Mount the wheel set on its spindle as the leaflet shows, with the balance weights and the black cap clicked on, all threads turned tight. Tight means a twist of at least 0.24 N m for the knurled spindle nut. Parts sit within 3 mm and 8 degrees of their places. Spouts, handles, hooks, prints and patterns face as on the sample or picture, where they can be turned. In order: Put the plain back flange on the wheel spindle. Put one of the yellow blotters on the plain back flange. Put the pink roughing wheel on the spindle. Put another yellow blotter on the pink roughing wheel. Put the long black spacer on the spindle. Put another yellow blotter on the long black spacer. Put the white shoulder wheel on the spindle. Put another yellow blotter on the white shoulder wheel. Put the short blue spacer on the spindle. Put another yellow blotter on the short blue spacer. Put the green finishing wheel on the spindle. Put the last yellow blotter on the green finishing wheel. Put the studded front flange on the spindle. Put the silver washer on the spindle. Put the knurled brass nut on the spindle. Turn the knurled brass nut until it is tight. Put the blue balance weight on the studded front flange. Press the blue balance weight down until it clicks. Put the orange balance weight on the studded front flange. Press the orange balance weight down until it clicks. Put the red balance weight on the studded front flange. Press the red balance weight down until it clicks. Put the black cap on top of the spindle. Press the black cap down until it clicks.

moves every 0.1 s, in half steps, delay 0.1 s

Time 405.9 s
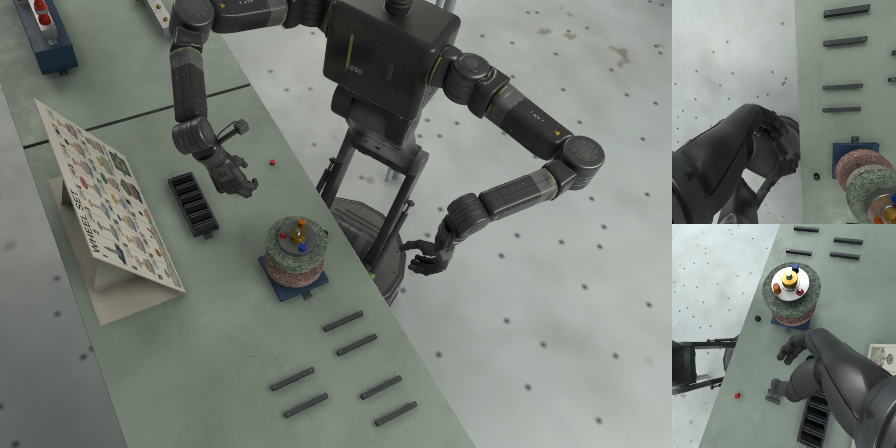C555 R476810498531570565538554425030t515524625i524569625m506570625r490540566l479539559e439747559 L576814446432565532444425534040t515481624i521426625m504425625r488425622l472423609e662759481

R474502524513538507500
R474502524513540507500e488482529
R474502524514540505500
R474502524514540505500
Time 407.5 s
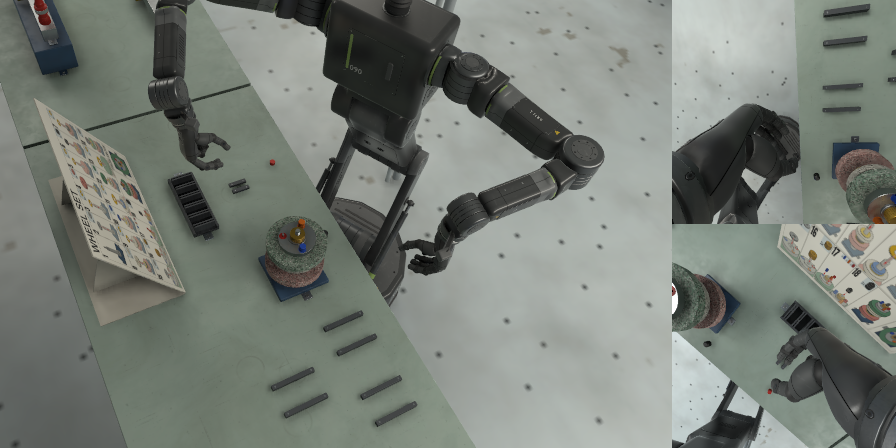C555 R458813513577559524455577455030t515524625i524569625m506570625r490540566l479539559e430742590 L575814446432566532444425534040t515481624i521426625m504425625r488425622l472423609e661759481

R476502526510540503500e497502542
R476502526510540503500e497506542
R478502526510542503500e496516544
R478498526510542503500
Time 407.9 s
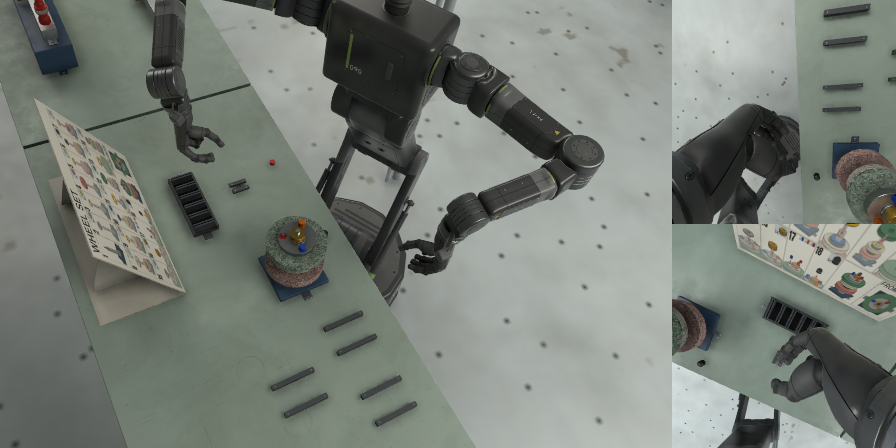C555 R454813518580560505443578474030t515524625i524569625m506570625r490540566l479539559e429744599 L575814446432565532444425534040t515481624i521426625m504425625r488425622l472423609e661758481

R478500528508542503500
R478500526508540503500
R478500526508540503500
R478500526508540503500e503516542
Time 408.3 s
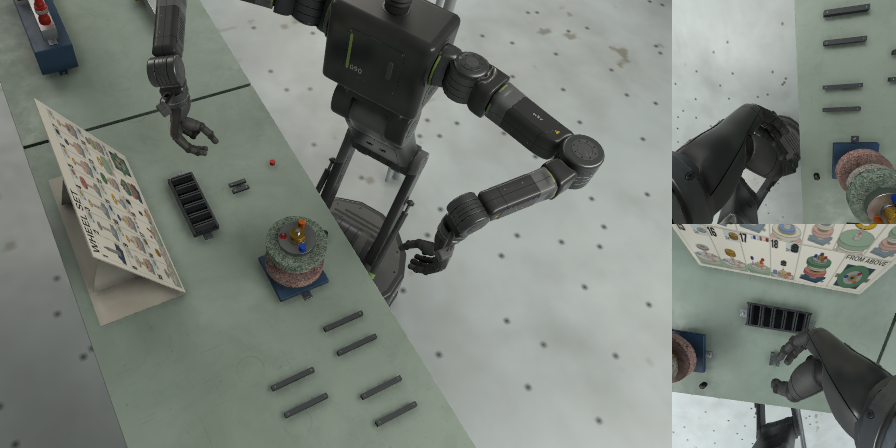C555 R449814522578561486438578496030t515524625i524569625m506570625r490540566l479539559e430746607 L575814447432566532444425534040t515481624i521426625m504425625r488425622l472423609e661758481

R480500528506542500500
R478500528506542500500
R478498526506542500500
R480500526506540502500
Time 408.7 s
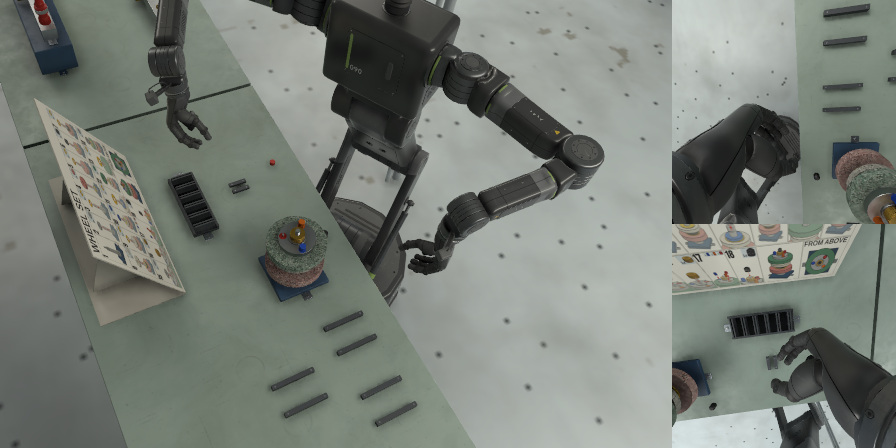C555 R444814526570563467439577517030t515524625i524569625m506570625r490540566l479539559e430749616 L575814447432566532444425534040t515481624i521426625m504425625r488425622l472423609e661759481

R482500525506536502500
R486500519504530502500
R489498513504522500500
R493498507502514500500
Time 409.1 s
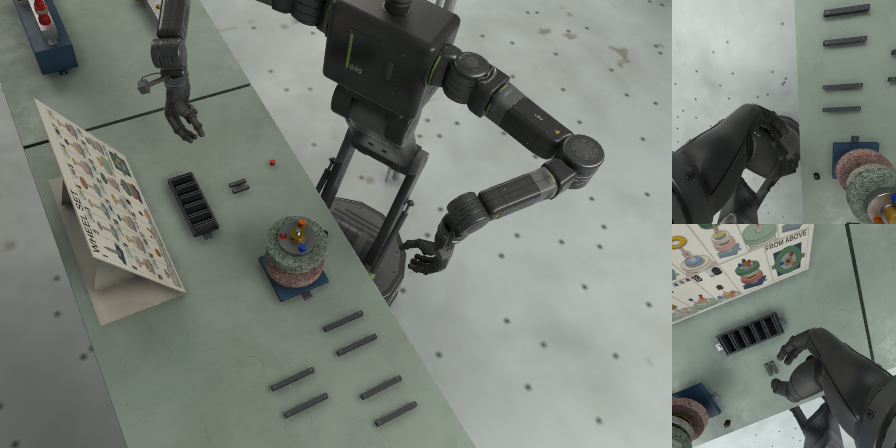C555 R441814530561565455443576532030t515524625i524569625m506570625r490540566l479539559e432750621 L575814447432566532444425534040t515481624i521426625m504425625r488425622l472423609e661759481

R496498504
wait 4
R502500500
hold
R502500500
hold
hold
Lt500501500i500498500
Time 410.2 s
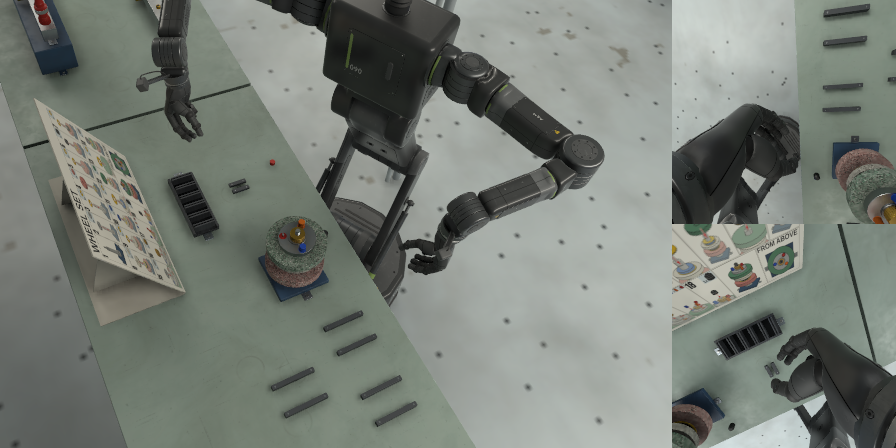C555 R440814530560565454444576534030t515524625i524569625m506570625r490540566l479539559e432750622 L575814447432566532444425534040t515481624i521426625m504425625r488425622l472423609e661759481

Lt500507502i501491502m500495501r500505498l501502500
Lt500518501i501480501m501485501r500520487l503516496
Lt500526499i502477499m502475500r501531468l506533481
Lt500523497i502480497m502475499r502527454l506535460
Li501488498r502513464l503519458
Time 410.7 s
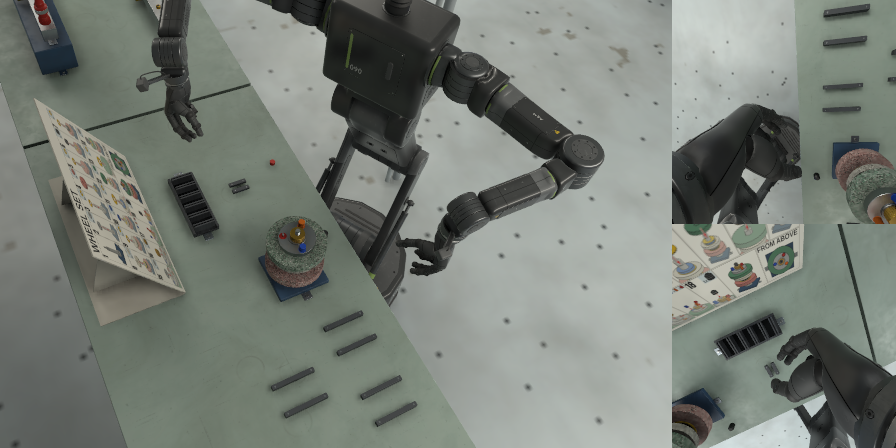C555 R440814530560565454444576534030t515524625i524569625m506570625r490540566l479539559e432750622 L575814447432566532444425534083t515503625i523403626m505405627r489453598l477450597e661759481

Lr501503482l500504472
hold
Lm500499500r500499495l500499497
Ll501500499
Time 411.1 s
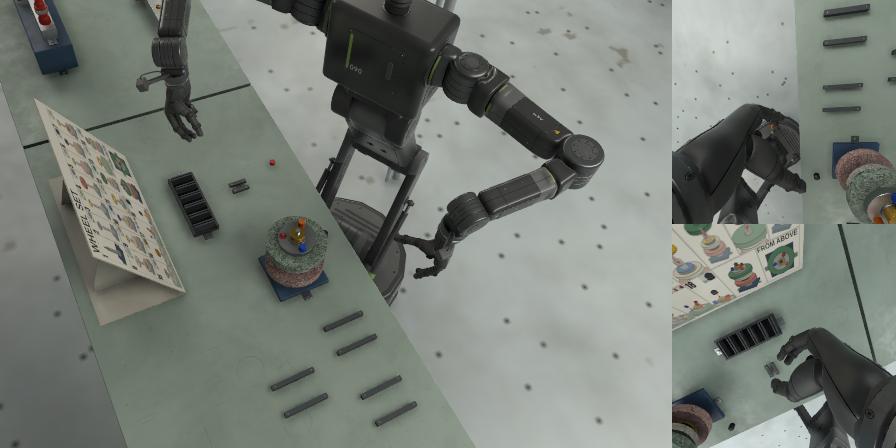C555 R440814530560565454444576534030t515524625i524569625m506570625r490540566l479539559e432750622 L575814447432566532444425534096t515512623i523394624m506394625r490461570l478461561e661759481

Lt500496501i500501500m500501500
L493500507498506502500t500488502i500506501m500506500r500500499
L487504517494512502500t500484501i500511501m500512500
L475508530490522503500t500487501i500514501m500511500
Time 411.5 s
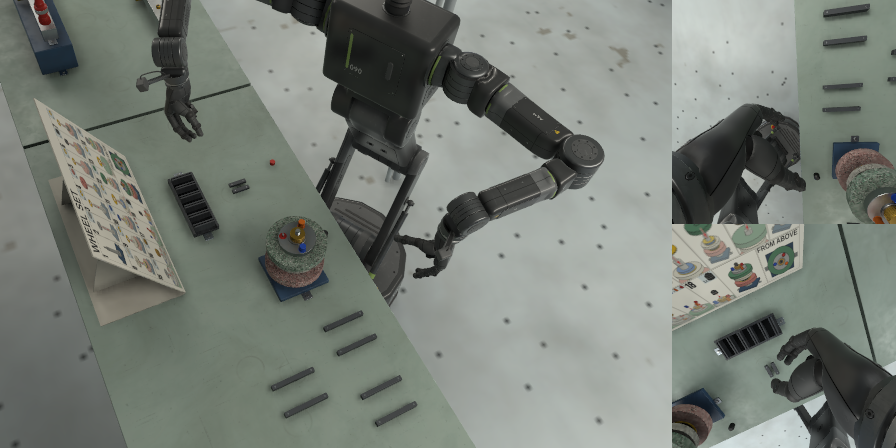C555 R440814530560565454444576534030t515524625i524569625m506570625r490540566l479539559e432750622 L575814447432565533445425536090t515504624i523399625m506398626r490460566l479461560e661759481

L467510539488530505500t500490500i500512500m500511500
L460512547486536505500t500489500i500511500m500512500
L456512549484538505500t500487500i500510500m500512500
L456512551483538507500t500489500i500511500m500512500
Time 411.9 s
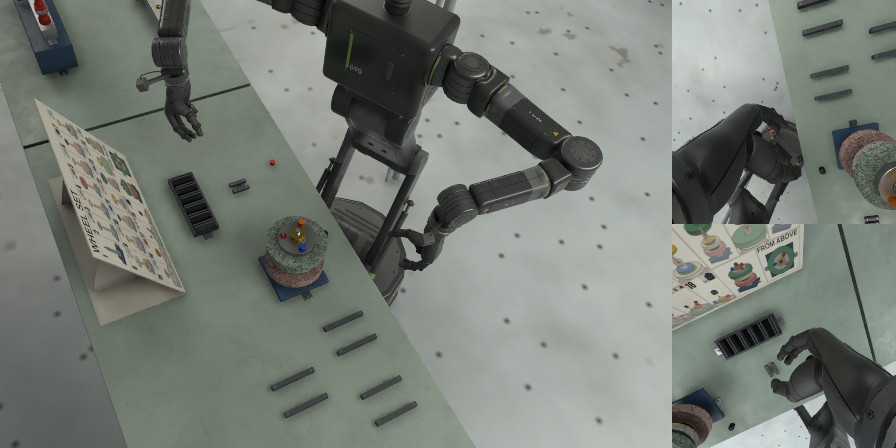C555 R440814530560565454444576534030t515524625i524569625m506570625r490540566l479539559e432750622 L568817455438567541456427553059t515489625i523415626m506414626r490460566l479461560e660760479

L456512551483538507500t500491500i500511500m500512500
L456514551483538507500t500491500i500512500m500512500
L456512551483538507500t500499499i500502499m500502499
L458512551483538507500t500501500i500502500m500501500
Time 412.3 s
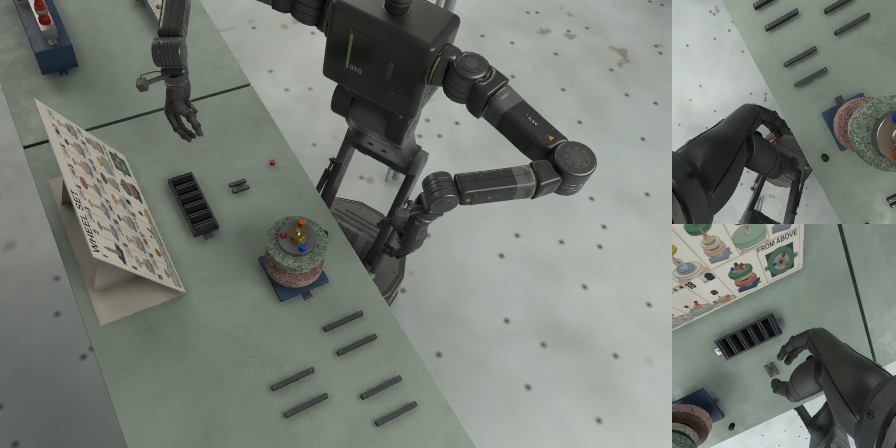C555 R440814530560565454444576534030t515524625i524569625m506570625r490540566l479539559e432750622 L560819465447570548475433570032t515477625i523429626m506429626r490460566l479461560e656761476

L456512553483538507500t500497500i500503500m500504500
L456512551483538507500t500495500i500504500m500503500r500500499l500500499e466506477
L456514553484538505500t500499500i500501500m500501500r500500499l500500499e462502473
L458512551484538505500t500499500i500501500m500501500e458506474
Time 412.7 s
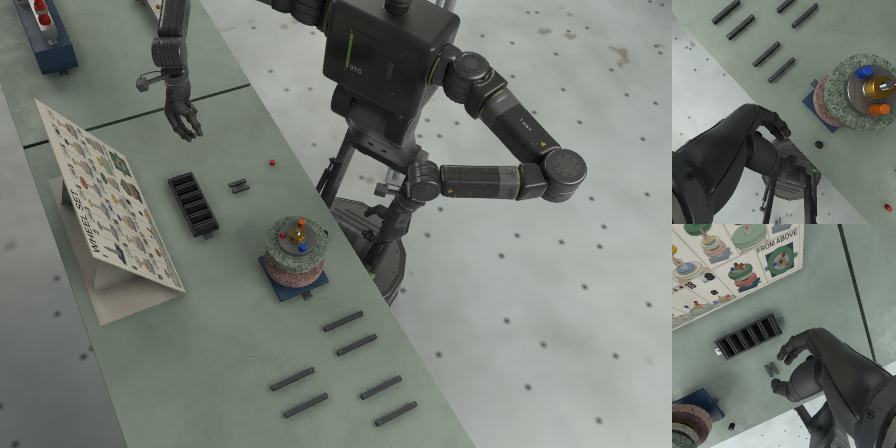C555 R440814530560565454444576534030t515524625i524569625m506570625r490540566l479539559e432750621 L551822476457574553498441581028t515474625i523432625m506431625r490460566l479461559e649763471

L458514553483538507500t500495498i500503499m500503499
L456510551483538507500t500499500i500501500m500501500r500500501l500500501
L456514553483540507500m500501500
L458512553483538507500
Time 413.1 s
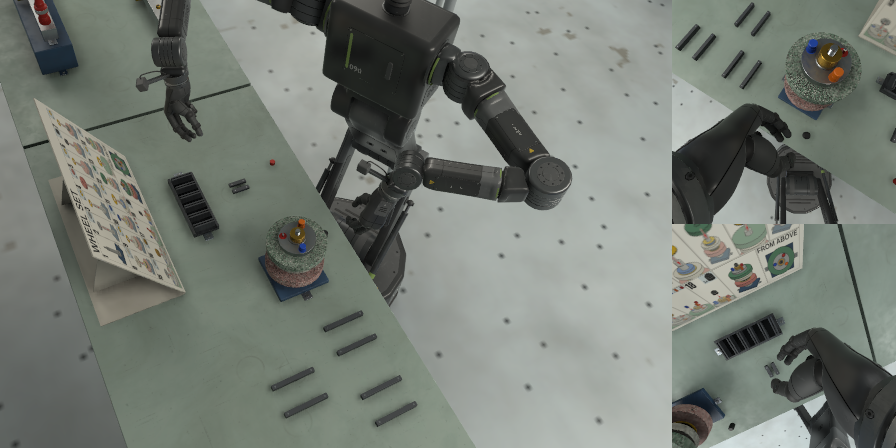C555 R440814530560565454444576534030t515524625i524569625m506570625r490540566l479539559e432750622 L543825486469578554522451584025t515473624i523433625m506432625r490460566l479461559e640766466

L458512553483538507500
L458512553483538507500
L458512553483538507500e435512481
L458512553483538507500
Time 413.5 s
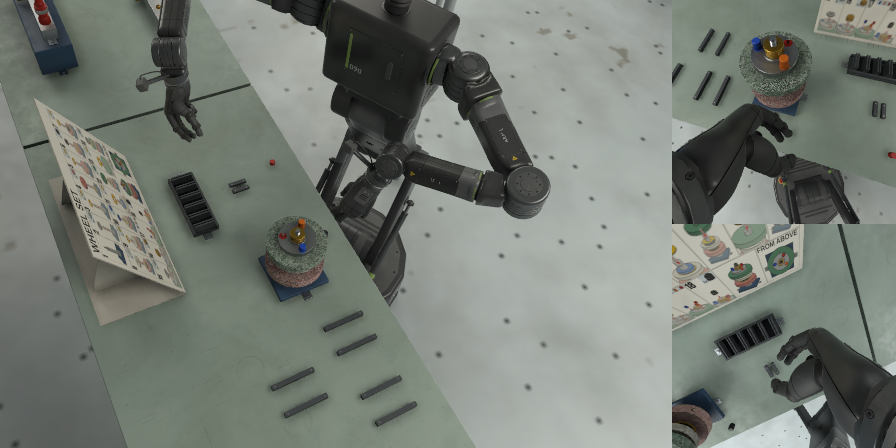C555 R440814530560565454444576534030t515524625i524569625m506570625r490540566l479539559e432750622 L534828496479583551546462580026t515474625i523432625m506433625r490460567l479461560e628769462

L458512553483538507500
L458512553483538507500
L458514553483538507500
L458512553483538507500
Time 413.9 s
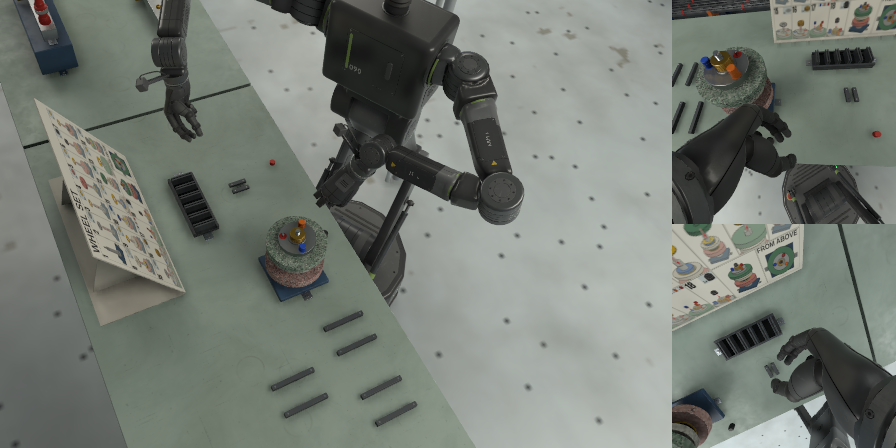C555 R440814530560565454444576534030t515524625i524569625m506570625r490540566l479539559e432751622 L526831507489588546567473569026t515474625i523432625m506433625r490460567l479461560e614773460

L459512555483538507500e424508498
L460512553483538507500
L459512555483538507500
L459512555484538505500
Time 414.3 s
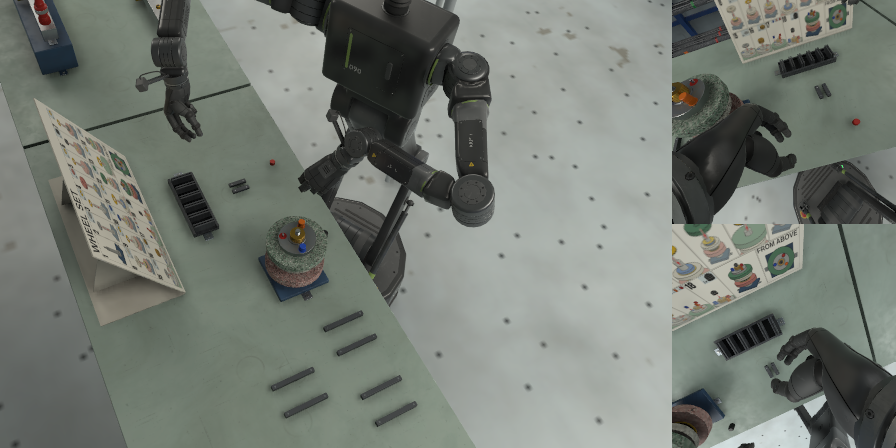C555 R440814530560565453444576534030t515524625i524569625m506570625r490540566l479539559e432750622 L517834517496593537584483551026t515474625i523432625m506433625r490460567l479461560e598774460

L459512555483538507500
L460512553483538507500e422500516
L461512555483538507500e422498520
L462512553483538507500e422494524
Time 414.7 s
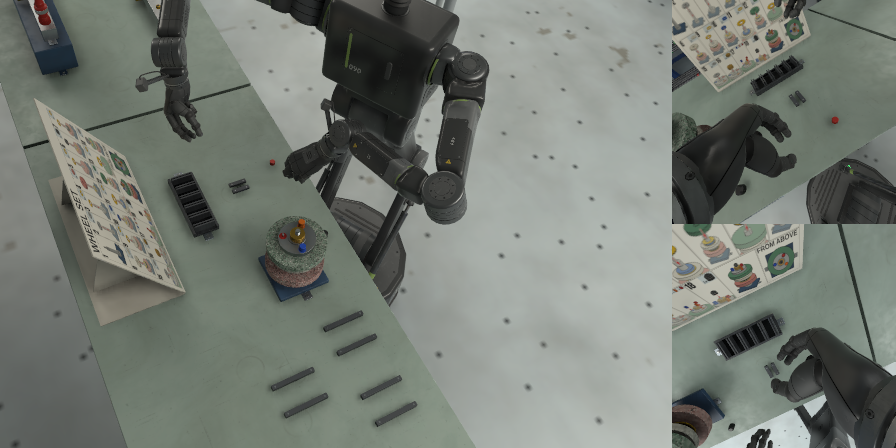C555 R440814530560565454444576534030t515524625i524569625m506570625r490540566l479539559e432750621 L509837527501596527595491529026t515474625i523432625m506433625r490460567l479461560e583775463

L459512557483538507500
L459512555483538507500
L459512555483538507500
L462512553483538507500
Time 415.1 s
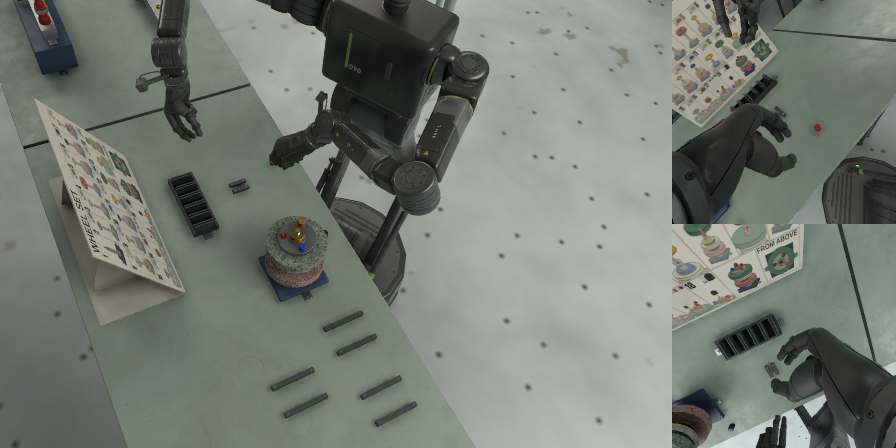C555 R440815530560565454444576534030t515524625i524569625m506570625r490540566l479539559e432750621 L501840538503599515600497504026t515474625i523432625m506433625r490460567l479461560e568774469

L462512553483538507500
L464520551485536507500e443508539
L468530546488532505500e461538539
L479540532492522505500e485562531
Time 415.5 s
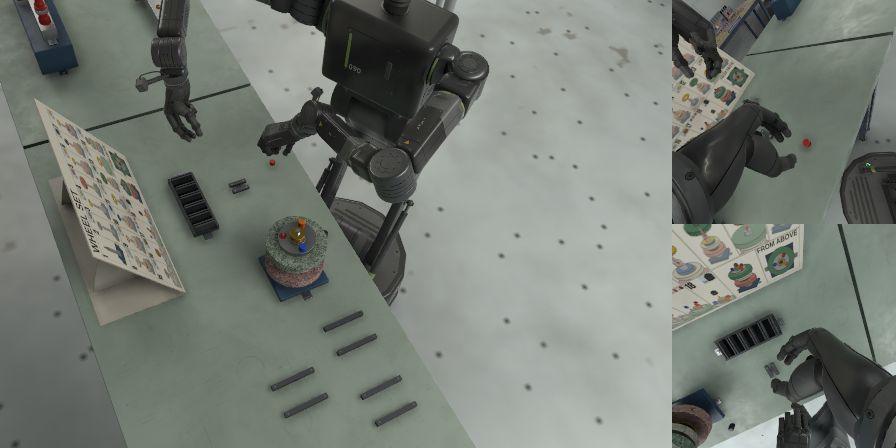C555 R440815530560565454444576534030t515524625i524569625m506570625r490540566l479539559e432750621 L492844547501600503598500479026t515474625i523432625m506433625r490460567l479461560e557776476

L493540515496512504500e506570521
L502532502e513552511
L502514498e507526507
hold
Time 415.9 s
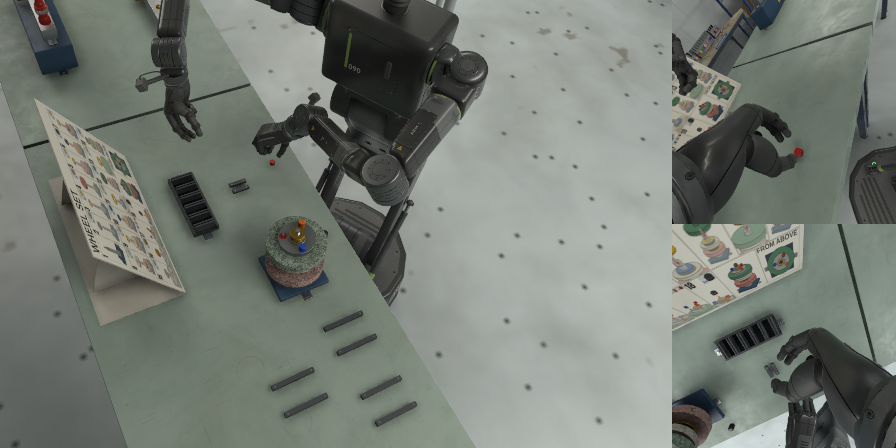C555 R440814530560565454444576534030t515524625i524569625m506570625r490540566l479539559e432750621 L490851550500600500596500471026t515474625i523432625m506433625r490460567l479461560e559786479

hold
hold
hold
L504498500
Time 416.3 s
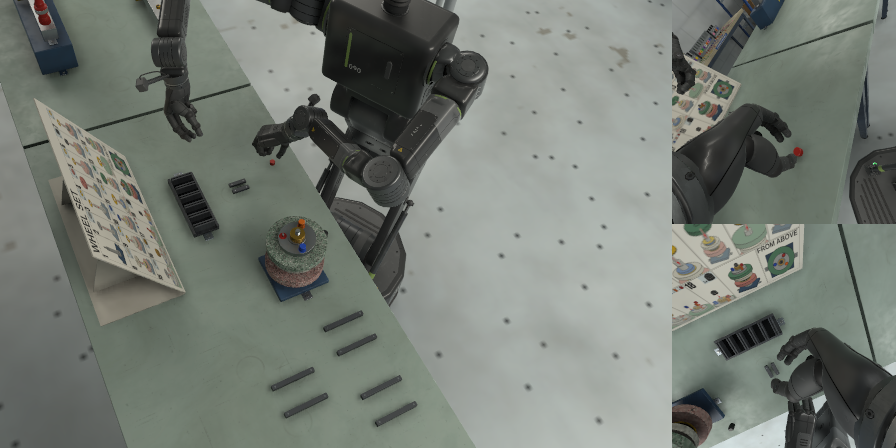C555 R440815530560565454444576534030t515524625i524569625m506570625r490540566l479539559e432750621 L490851550500600500596500471026t515474625i523432625m506433625r490460567l479461560e559786479

L506498498
L506500497
hold
hold
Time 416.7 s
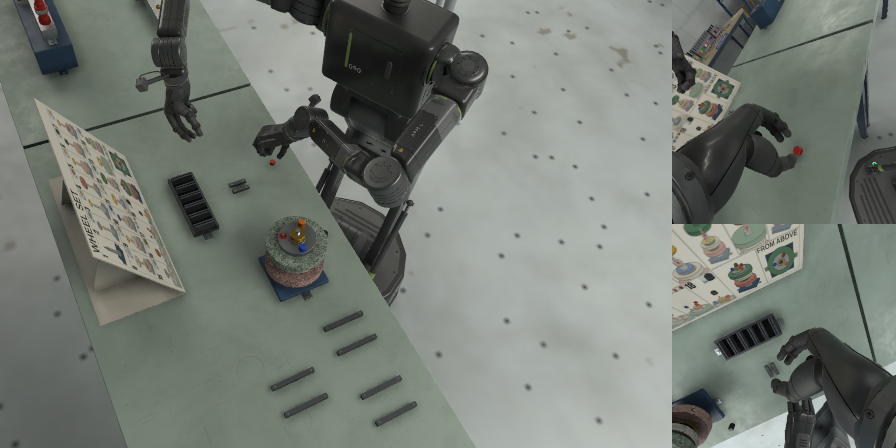C555 R440814530560565454444576534030t515524625i524569625m506570625r490540566l479539559e432750621 L491851550500600501596501471026t515474625i523432625m506433625r490460567l479461560e559786479

hold
L504510500498500500500
L506524498
L506532498
L504530498
